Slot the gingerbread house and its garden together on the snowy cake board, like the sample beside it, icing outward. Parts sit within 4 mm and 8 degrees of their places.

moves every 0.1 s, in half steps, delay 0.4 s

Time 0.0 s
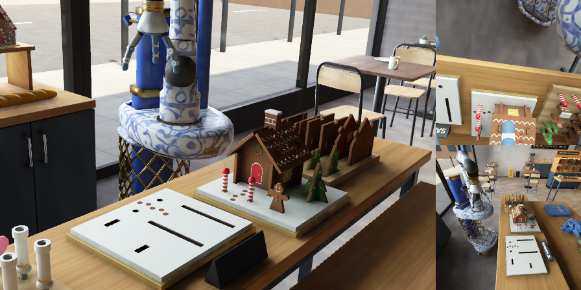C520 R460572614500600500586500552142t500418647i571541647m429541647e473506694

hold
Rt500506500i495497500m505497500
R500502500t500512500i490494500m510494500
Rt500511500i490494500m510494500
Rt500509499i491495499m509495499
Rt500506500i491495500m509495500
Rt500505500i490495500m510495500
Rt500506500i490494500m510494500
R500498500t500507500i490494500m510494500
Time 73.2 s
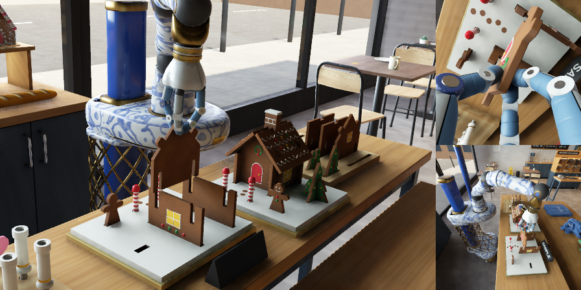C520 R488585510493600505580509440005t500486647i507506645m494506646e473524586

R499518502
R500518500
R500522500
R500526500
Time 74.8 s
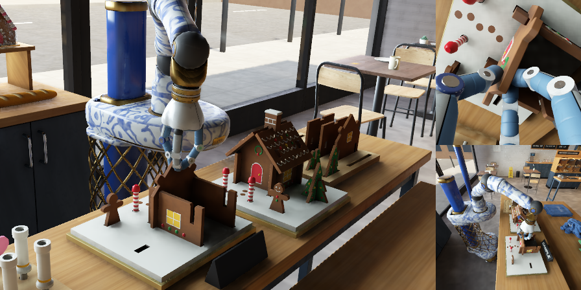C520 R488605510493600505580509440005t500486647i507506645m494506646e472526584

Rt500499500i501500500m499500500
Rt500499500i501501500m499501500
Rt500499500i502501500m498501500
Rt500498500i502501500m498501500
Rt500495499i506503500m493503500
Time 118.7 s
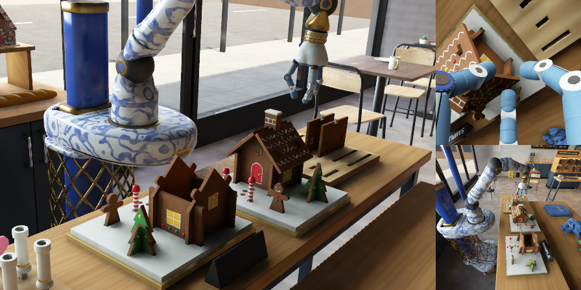C520 R568584597491600503592509461030t500477647i520511647m480512647e491508593

R574536592501518498500
R571542589501512498500
R563546578501508498500
R546546557
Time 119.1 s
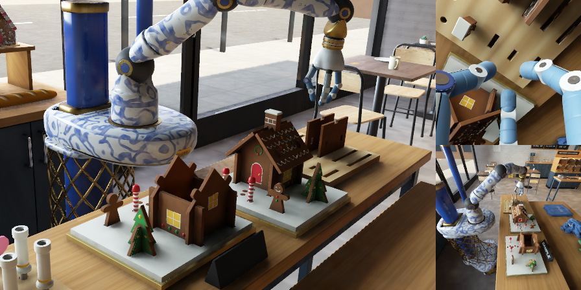C520 R585591618493600505582509443030t500477647i520511647m480512647e507519601

R533548538499502497500
R519538520499502497500
R507524508
R502510501
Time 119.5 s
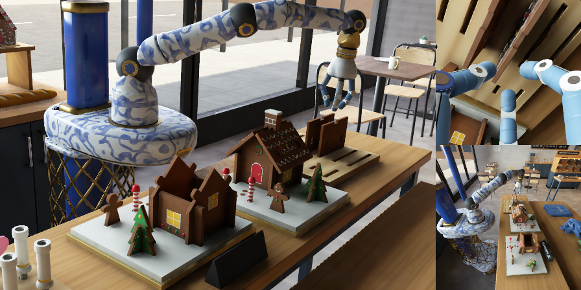C520 R599600637493600506577509437030t500477647i520511647m480512647e522537616

hold
hold
R501500498
hold
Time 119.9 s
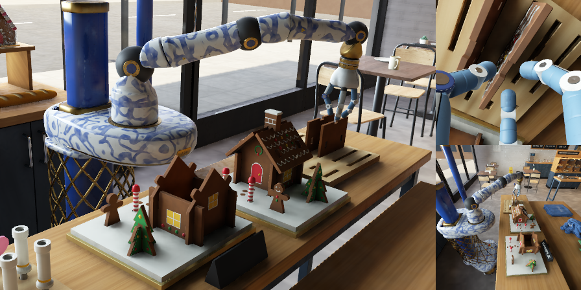C520 R602607641494600506576508436030t500477647i520511647m480512647e526547622

R500502500
R500510500
R500522500499500497500t500503500i498499500m502498500
R500530500t500504499i496498499m504498499
R498532499t500503500i498499500m502499500
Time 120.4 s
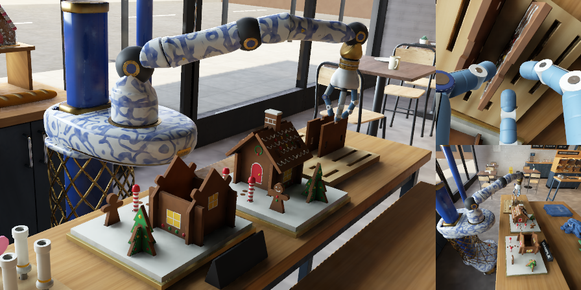C520 R603608641494600506576508436030t500477647i520511647m480512647e526547622

R500526500t500505500i496498500m504498500
R501516498t500505500
R500508500t500505500i496498500m504498500
Rt500505500i496498500m504497500
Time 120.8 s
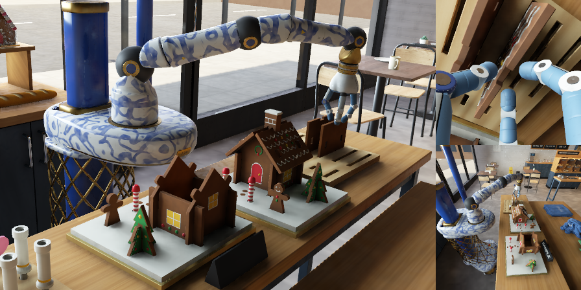C520 R603612641495600505576507436026t500479647i518511646m481511646e526547621

Rt500505500i496497500m504497500
Rt500500499i500499500m504497500
Rt500499499m505497499
Rm506496499
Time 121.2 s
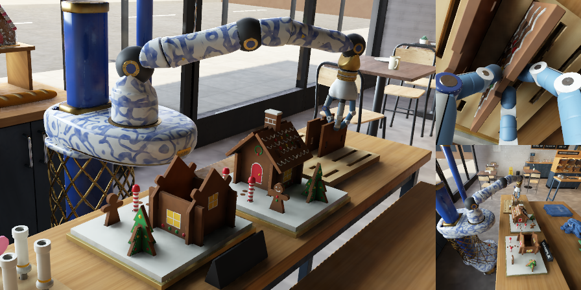C520 R603616641495600505576507436017t500485647i515509646m485509647e527548621

Ri501500500
Rm503498500
Rt500505498i495498498m504497497
Rt500508497i491495496m507495495
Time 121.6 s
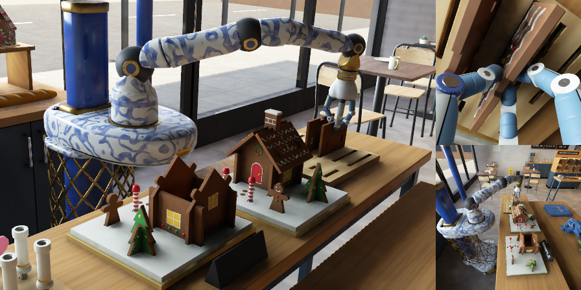C520 R603616641495600505576507436014t500484647i513508647m488507647e527548621

R498496499t500510495i488493494m510493493
R498484499i492494495m508493494
R498466499t500509496i493495496m508493495
R495438497i494495496m508493495
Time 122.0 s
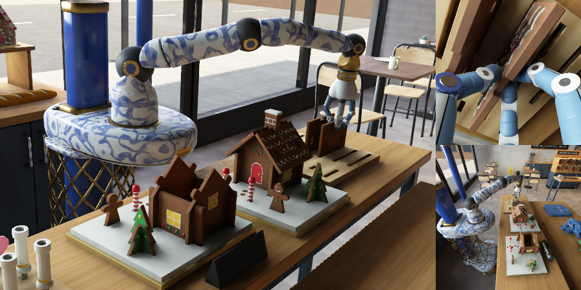C520 R603616641495600505576507436010t500484647i512507646m492506647e527548621

R488412492502498501500
R471396482503494504500
R455394470502490505500
R436404457504486506500e457424451
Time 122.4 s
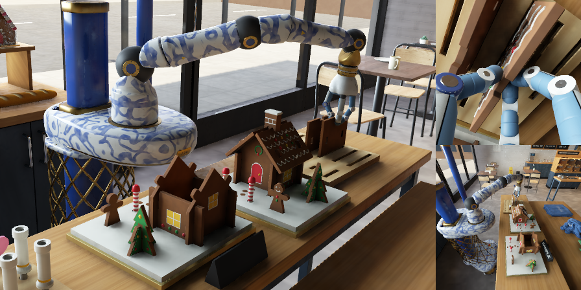C520 R603611641495600505576507436005t500485646i508506644m494506645e526546621

R424416446505482509500e447424439
R414432439506476512500
R405444435507472514500
R399458432508470517500
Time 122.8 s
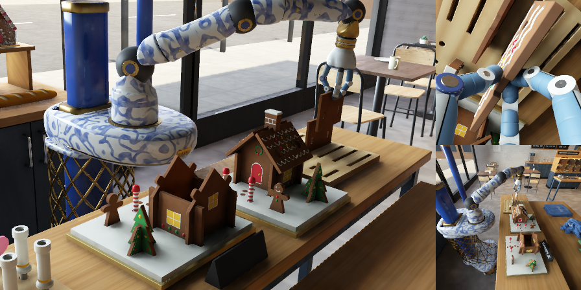C520 R595589636493600507580510440005t500485647i508506644m495506645e521535618

R400468431508468519500
R400476426506464520500
R399482423503464521500
R401486420503464521500e447472468
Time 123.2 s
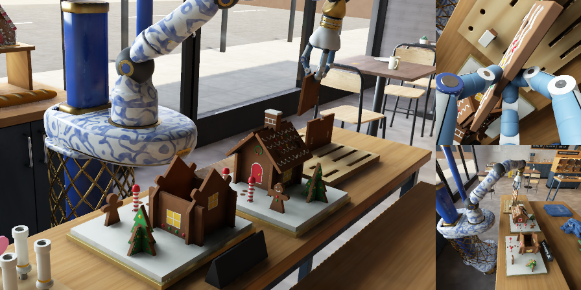C520 R576575623484598509588518457005t500485647i508506644m495506645e507518605

R404492417503464521500t500510495i495495497m506492495
R409496411501464521500
R413498408500464522500
R418502402499464522500
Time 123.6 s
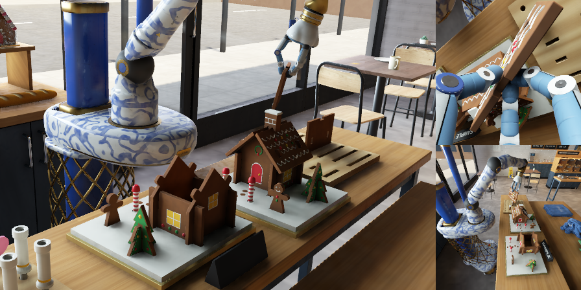C520 R553570607469595506593532482005t500485647i508506644m495506645e493508597

R426506399497464521500
R432508395495464520500
R439510391492464521500e476498480
R445510388492464521500
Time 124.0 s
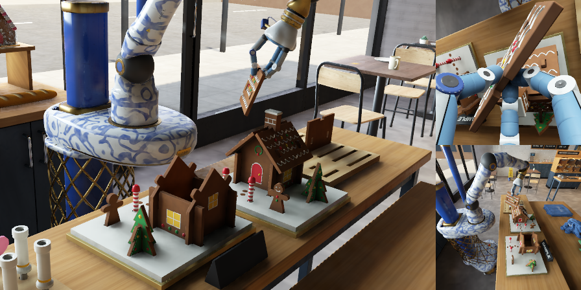C520 R533569587455589497589545507005t500485647i508506644m495506645e482503593

R450512386491464518500
R453514385490464517500
R455514384490464517500
R456516382488464516500
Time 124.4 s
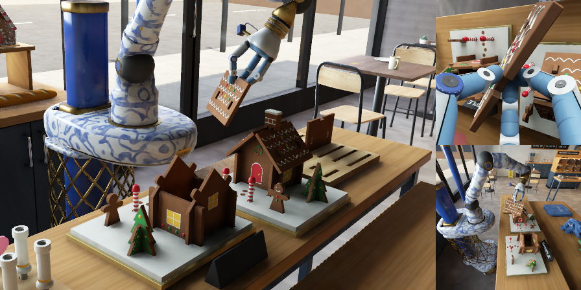C520 R518571563446582481577557528005t500485647i508506644m495506645e475501590

R456520382489464515500e477504478
R457524385490468513500
R455528384489472510500
R455534390490478506500
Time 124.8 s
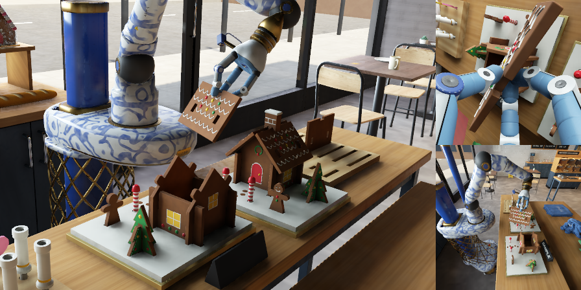C520 R508574537444573461560568542005t500485647i508506644m495506645e471501586

R453542398493482506500
R463550418494486504500
R476558444495490502500e494526462
R491562476e504526464
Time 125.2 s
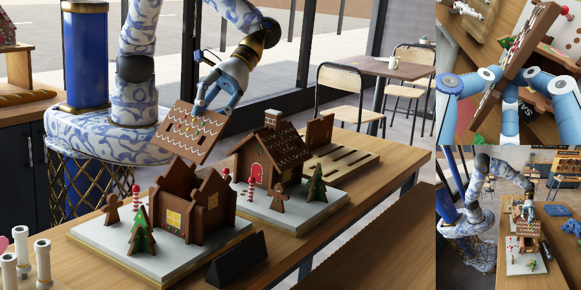C520 R498579511448565444544576548005t500485647i508506644m495506645e466502581

R504560500497496501500e513522473
R512542512i496494497m505491495
R509524513
R505510509
